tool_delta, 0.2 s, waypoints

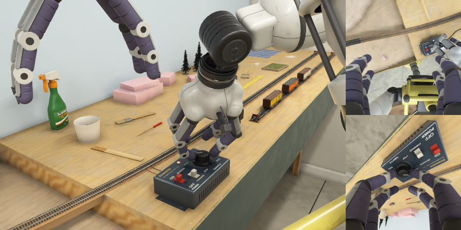R 62 406 781, -11 91 41, -97 0 -26, 39, tips 30 -32 234, 29 33 235, -29 29 233, -29 -29 233. L -158 148 569, 0 100 0, 85 0 52, 202, tips 29 117 235, 29 -117 235, -29 -117 235, -29 117 235. Camera 502, -1 38 93, 100 3 0

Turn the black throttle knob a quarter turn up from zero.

R493501483500500500512t500494500i500506500m500510501r500491501 L500500500
